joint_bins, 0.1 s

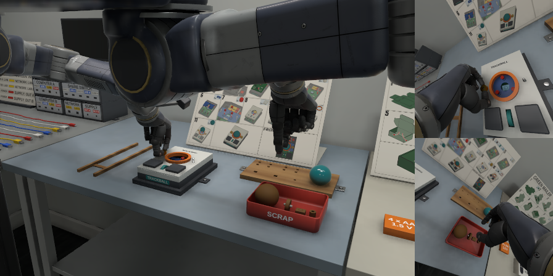R joints 97 100 -87 133 74 -57 45, 370 -294 153, 0 0 -100, 100 0 0, 12, tips 15 28 124, 15 66 126, 6 44 74, -10 40 66, -21 39 59. L joints 19 78 -101 111 40 -98 112, 423 46 48, 0 0 -100, -95 -30 0, 6, tips 17 -32 107, 18 -62 109, 7 -44 74, -10 -40 66, -21 -39 59. Torso joints 519. Base. Camera -270 -466 382, 83 45 -32, 48 -88 0

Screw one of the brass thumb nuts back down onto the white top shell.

128 128 128 128 128 128 128 32 128 128 128 128 128 128 128 128 128 128 128 128 128 128 128 134 130 125 133 125 140 116 10 128 126 127 128 130 127 128 128 125 128 128 126 128 128 126 128 128 128 128
